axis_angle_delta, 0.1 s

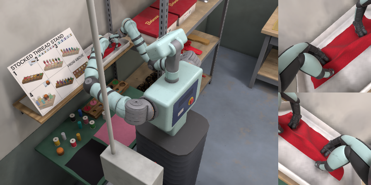R 574 -193 440, -2 27 -96, 100 8 0, 24, tips 13 22 104, 17 58 105, 3 59 105. L 582 -71 440, -1 -21 -98, -100 4 0, 23, tips 13 -21 105, 18 -57 105, 3 -56 105. Base. Camera -525 885 1544, 45 -55 -71, -79 -62 -2

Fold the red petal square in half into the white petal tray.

right position: -0.2 0.0 0.0; rotation: 0.62 0.71 0.31 0.1; gripper: 1.8; thumb: 0.0 0.3 0.0; index: 0.0 -0.5 0.0; middle: 0.0 -0.5 0.0
left position: 0.0 0.0 0.0; gripper: 1.4; thumb: 0.0 -0.5 0.0; index: 0.0 0.4 0.0; middle: 0.0 0.5 0.0
base: 0.0 0.0 0.0
